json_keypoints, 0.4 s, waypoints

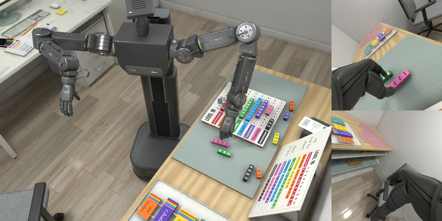R 420 -259 1083, 0 0 -100, 100 0 0, 81, tips 13 -10 103, 18 89 104, 3 90 105, -11 90 102, -24 88 86. L 338 435 894, 0 0 -100, -96 28 0, 13, tips 13 -21 105, 13 -57 105, 5 -37 62, -8 -34 56, -18 -33 50. Base. Camera 1250 435 2099, -64 -19 -75, -21 97 -8
{"right": {"points": [420.6, -259.4, 1203.1, 370.0, -259.5, 1083.2, 470.6, -259.5, 1082.9], "thumb": [12.6, -10.4, 103.3], "index": [17.7, 89.0, 104.3], "middle": [3.3, 89.6, 105.3], "ring": [-10.5, 89.9, 102.2], "little": [-23.7, 87.8, 85.8]}, "left": {"points": [338.0, 434.8, 1014.1, 321.7, 439.7, 894.2, 353.5, 430.3, 894.1], "thumb": [12.5, -21.3, 104.6], "index": [12.7, -57.2, 105.0], "middle": [5.3, -36.9, 62.4], "ring": [-8.0, -33.7, 55.6], "little": [-17.7, -33.1, 49.9]}, "base": [0.0, 0.0, 0.000]}

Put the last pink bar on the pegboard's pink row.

{"right": {"points": [420.5, -258.7, 1203.2, 370.1, -258.8, 1083.3, 470.7, -258.8, 1083.2], "thumb": [12.5, -10.3, 103.3]}, "left": {"points": [348.6, 424.5, 1014.0, 333.0, 427.9, 893.9, 365.0, 420.9, 894.0], "thumb": [12.6, -21.5, 104.6], "index": [12.6, -56.9, 105.0], "middle": [5.3, -37.0, 62.6], "ring": [-8.1, -33.2, 55.0], "little": [-17.4, -33.1, 49.1]}, "base": [0.1, 0.0, 0.000]}
